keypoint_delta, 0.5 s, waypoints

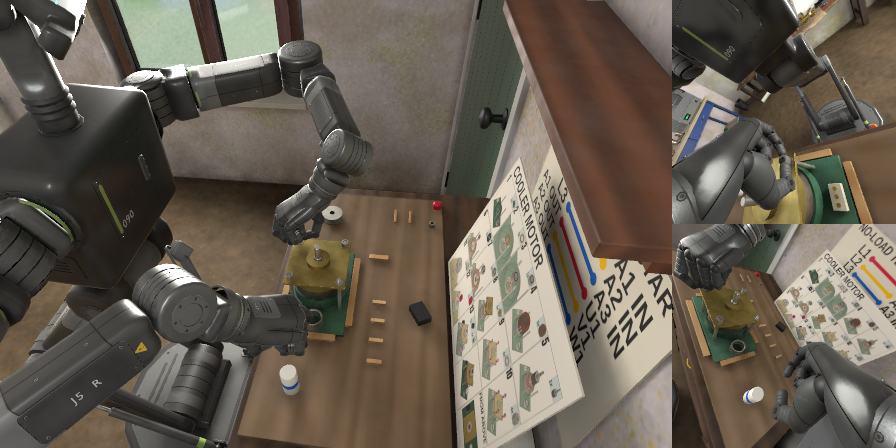R -102 580 334, -1 100 0, 89 1 45, 9, tips 17 30 106, 18 65 108, 6 43 74, -10 40 66, -21 39 59. L -96 641 596, 2 99 -12, 98 1 21, 2, tips 17 -34 106, 19 -58 108, 6 -45 63, -10 -43 56, -22 -42 51. Base. Camera 744, -2 70 71, 100 3 0

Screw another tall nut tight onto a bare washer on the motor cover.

R500500500496500498504500503t500500500i501501500m500500500r500500500l500500500 L500501499504500504494500502t500504501i500496500m500500501r500500500l500500500 B500500500
